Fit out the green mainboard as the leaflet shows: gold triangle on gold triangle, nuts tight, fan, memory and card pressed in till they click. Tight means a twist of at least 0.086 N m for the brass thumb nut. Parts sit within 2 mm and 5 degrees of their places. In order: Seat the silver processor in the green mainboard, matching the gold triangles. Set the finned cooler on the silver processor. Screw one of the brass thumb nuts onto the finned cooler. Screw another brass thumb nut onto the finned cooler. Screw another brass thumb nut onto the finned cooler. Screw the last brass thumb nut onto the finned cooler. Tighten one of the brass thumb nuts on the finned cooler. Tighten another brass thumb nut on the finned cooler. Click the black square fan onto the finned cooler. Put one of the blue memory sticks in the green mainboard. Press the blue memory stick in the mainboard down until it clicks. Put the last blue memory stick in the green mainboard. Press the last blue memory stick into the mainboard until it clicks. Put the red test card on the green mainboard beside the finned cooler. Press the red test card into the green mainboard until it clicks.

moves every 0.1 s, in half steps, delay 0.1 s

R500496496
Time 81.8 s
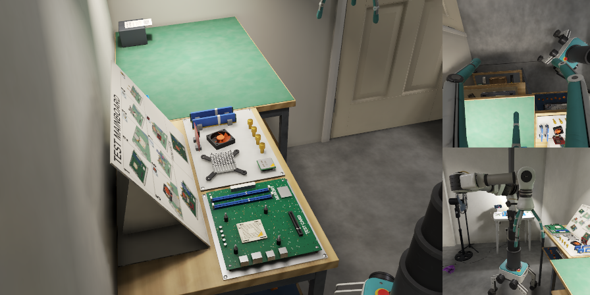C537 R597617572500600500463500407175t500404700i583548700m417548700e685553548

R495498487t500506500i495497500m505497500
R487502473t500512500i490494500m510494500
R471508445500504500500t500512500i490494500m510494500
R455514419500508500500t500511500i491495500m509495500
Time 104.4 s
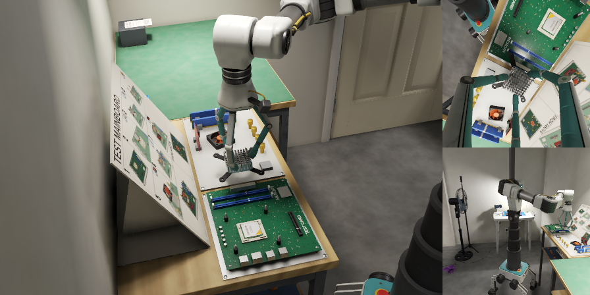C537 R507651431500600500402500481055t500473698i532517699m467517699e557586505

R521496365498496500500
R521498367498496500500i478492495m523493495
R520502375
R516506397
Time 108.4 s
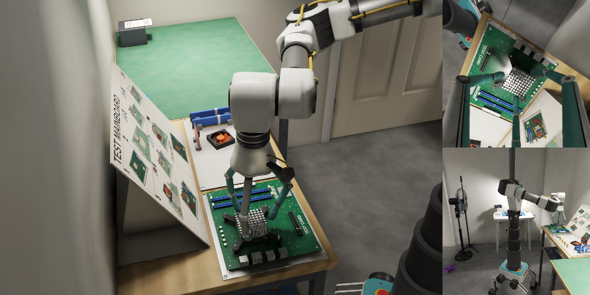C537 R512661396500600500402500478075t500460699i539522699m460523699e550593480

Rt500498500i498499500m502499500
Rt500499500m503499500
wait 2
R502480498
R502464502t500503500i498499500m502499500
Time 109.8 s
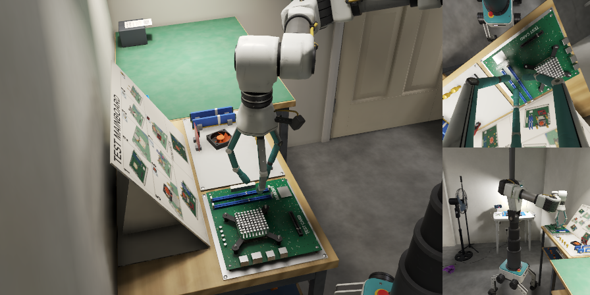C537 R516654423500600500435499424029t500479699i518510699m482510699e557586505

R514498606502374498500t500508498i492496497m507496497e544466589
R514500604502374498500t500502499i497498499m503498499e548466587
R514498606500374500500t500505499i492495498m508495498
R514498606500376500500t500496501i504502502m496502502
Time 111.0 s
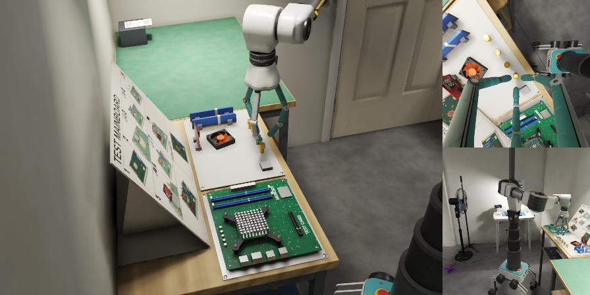C537 R521657468500600500560500420026t500481700i517509699m483510699e580578537

R500506498
hold
R500502496
hold
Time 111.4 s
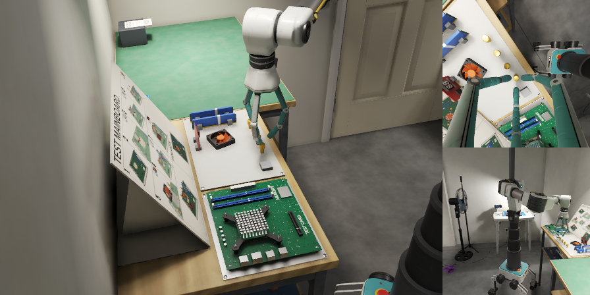C537 R521659468500600500560500420026t500481700i517509699m483510699e581579537

hold
hold
R500514498
R500528498
R502536498
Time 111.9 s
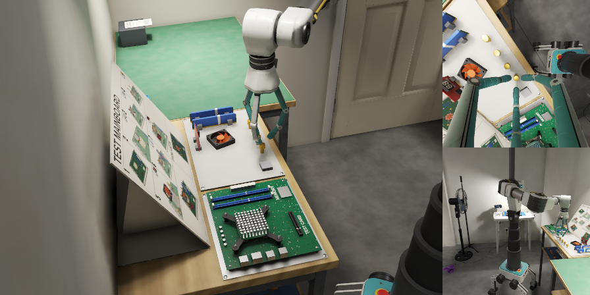C537 R521660468500600500560500420026t500481700i517509699m483510699e581580536

R502532498
R502522496
R502512496
R500504498e502496502
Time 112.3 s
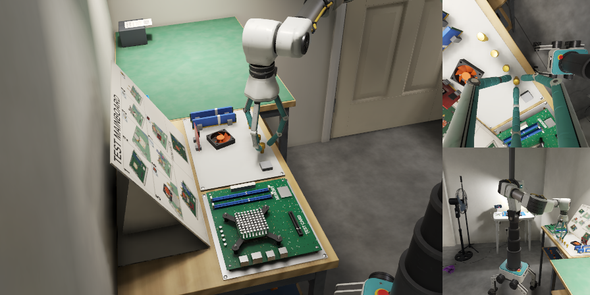C537 R521665468500600500560500420026t500481700i517509699m483510699e581583536

hold
R500498498
hold
hold
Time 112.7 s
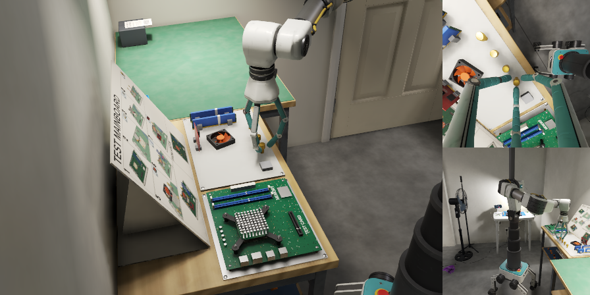C537 R521666468500600500560500420026t500481700i517509699m483510699e581582536

Rt500506499i496498500m504498500
hold
Rt500505500i496498500m504498500
Rt500504500i496498500m504498500
Rt500504500i496498500m504498500
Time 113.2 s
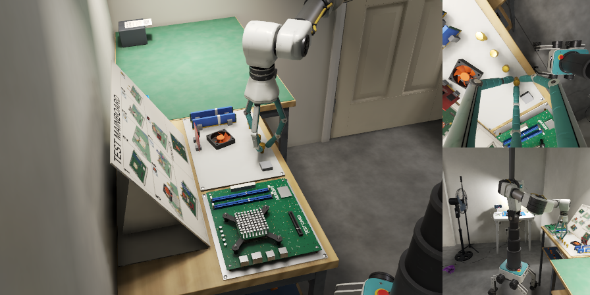C537 R521666468500600500560500420015t500487699i513507699m487507699e581582536

Rt500501500i499500500m504498500
Rt500503499i496497498m504497498
Rt500508497i489494496m509494496
Rt500509497i488493496m510494496
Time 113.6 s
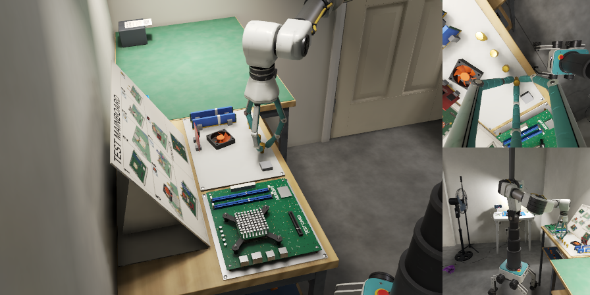C537 R521666468500600500560500420012t500488700i512507699m489506699e581582536

Ri489494496
R502490498
R502474498
R501452494
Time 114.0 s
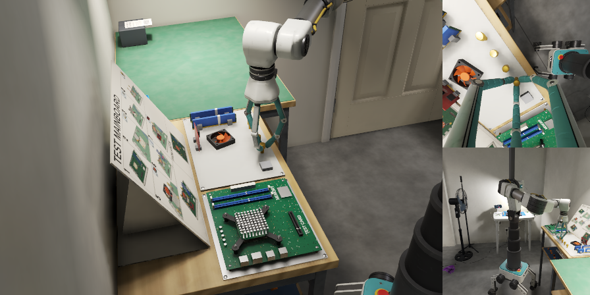C537 R521665468500600500560500420011t500489699i511506699m490506699e581582536

R499434486
R495426471500498500500
R490430453500496500500m510493496
R485442428500482500500t500509497i488493495m511493495
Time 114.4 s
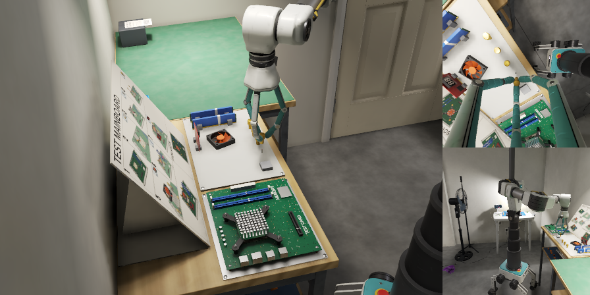C537 R521655465500600500560500420011t500489699i511506699m490506699e580578536

R479458400500460500500
R475474381500434500500
R474486371500408500500e422486410
R474494369500392500500
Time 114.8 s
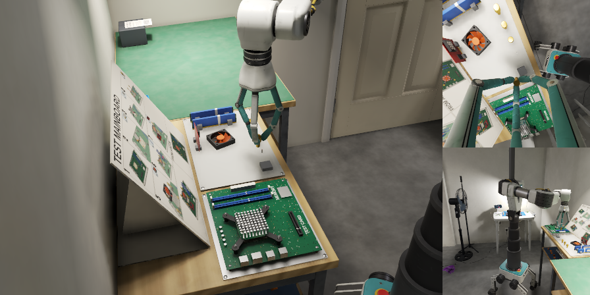C537 R516648447500600500582500443011t500489699i511506699m490506699e566574523

R474496369500382500500
R474498369500380500500t500510496i487492494m512493495
R474498371500380502500t500511496i485492494m514492495
R474498371498380502500m514492494
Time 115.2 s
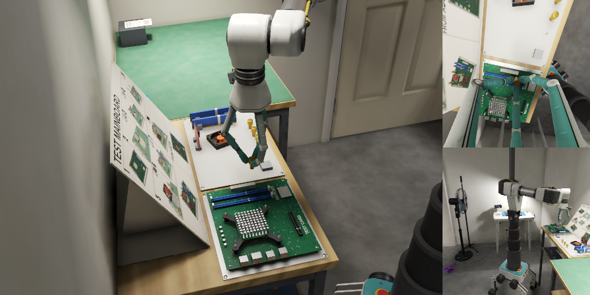C537 R511648425501600501600499508010t500489699i511506699m490506699e555572505

R476498371498380502500m514491494
R474498371500382500500i485491494
R474498369500386500500e467488382
R474502371500404502500
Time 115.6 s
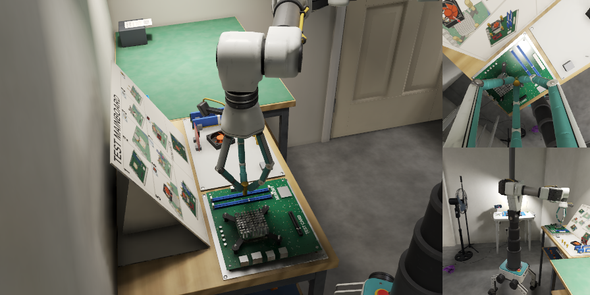C537 R507648407500600500577499563010t500489699i511506699m490506699e549572491

R476506375498432502500
R480514392498460502500
R484522418
R491526447500492502500
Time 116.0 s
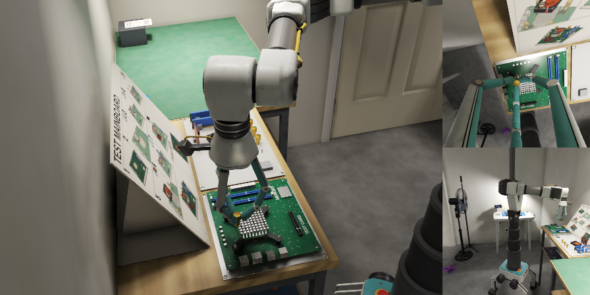C537 R503650387500600500548500588010t500489699i511506699m490506699e545571471

R495524473
R501520488
R502514498
R502508500
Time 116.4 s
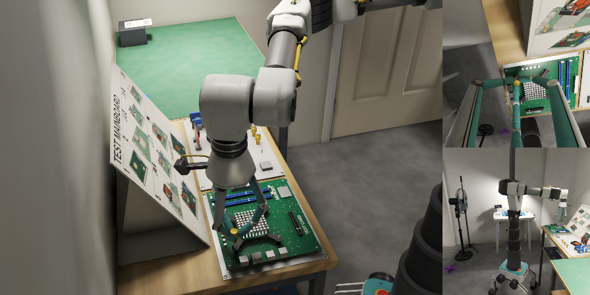C537 R502654382500600500546500589010t500489699i511506699m490506699e545574463

R502504500
hold
hold
hold
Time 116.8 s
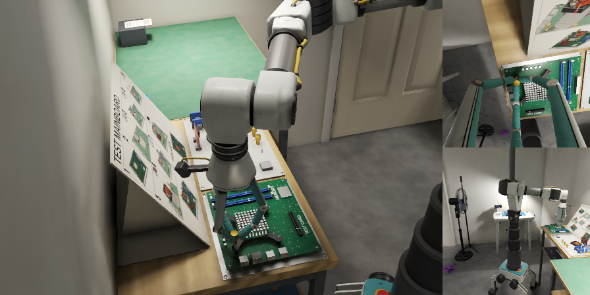C537 R502655382500600500546500589010t500489699i511506699m490506699e545575464

hold
hold
hold
R502498502
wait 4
R502500498
R502504498
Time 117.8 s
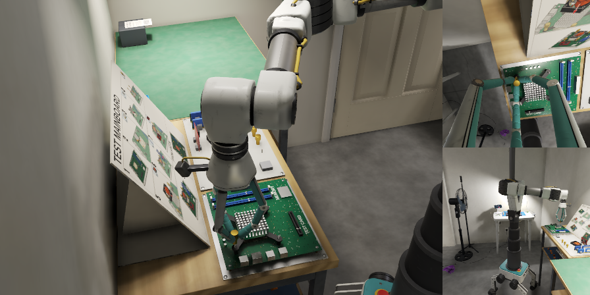C537 R502655382500600500546500589010t500489699i511506699m490506699e545575464

R504506498
R504508498
R502510498
R502512498
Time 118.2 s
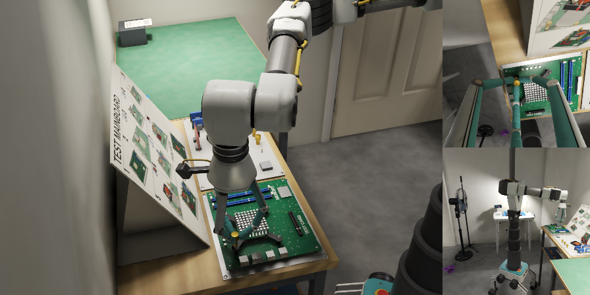C537 R502657382500600500546500589010t500489699i511506699m490506699e545576464

R502510498
R502506498
hold
hold
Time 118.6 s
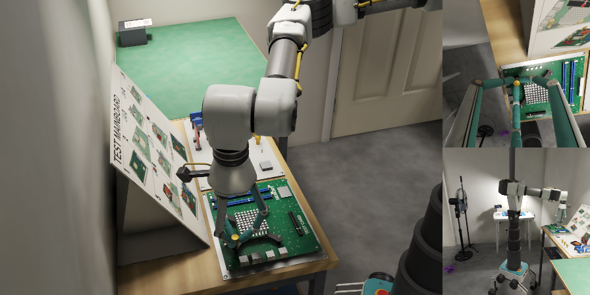C537 R502658382500600500546500589010t500489699i511506699m490506699e545576463

R502500500500546500500
R502500500500592500500e500504500
R502500500500630500500
R502500500500640500500
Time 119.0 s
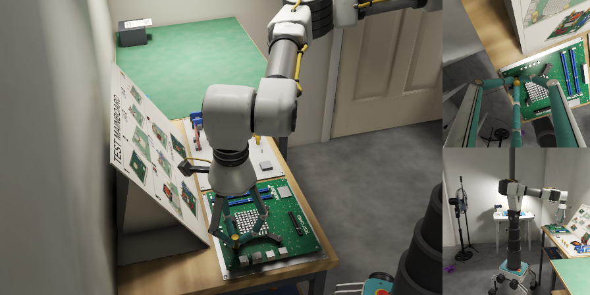C537 R502658382500600500577500564010t500489699i511506699m490506699e545577464

R502500500500642500500
R502500500500642500500
R502500498500644500500e502514496
R502500498500644500500
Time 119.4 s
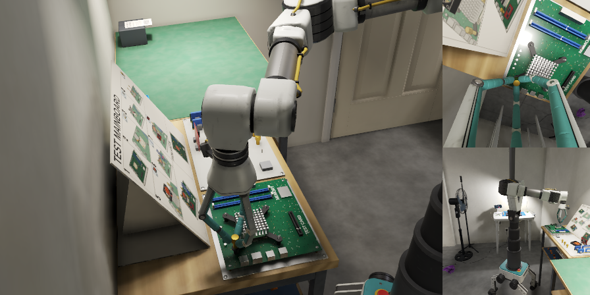C537 R502658382500600500600500498010t500489699i511505699m490506699e545579464

R502500498500644500500
R502500498500644500500i484493493m512491494
R502500498500644500500
R502500498500644500500
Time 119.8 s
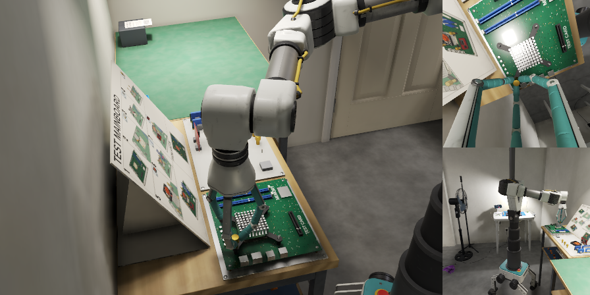C537 R502658382500600500557500418010t500489699i511505699m490506698e546583463

R502498498500642500500e504520496
R502498498500642500500
R502498498500642500500
R502500498500644500500
